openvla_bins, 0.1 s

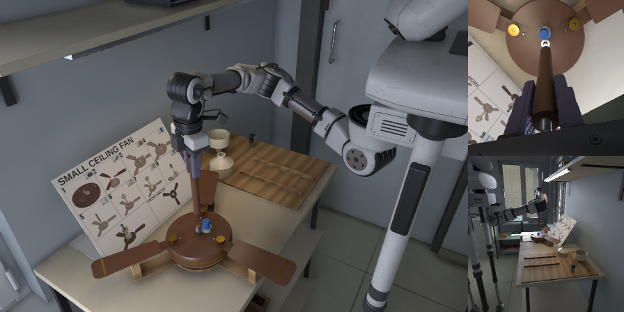R -105 36 911, 2 83 55, 58 44 -68, 21. Base. Camera 1624, -2 -84 -55

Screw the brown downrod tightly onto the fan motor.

127 133 132 128 128 128 0 128 128 128
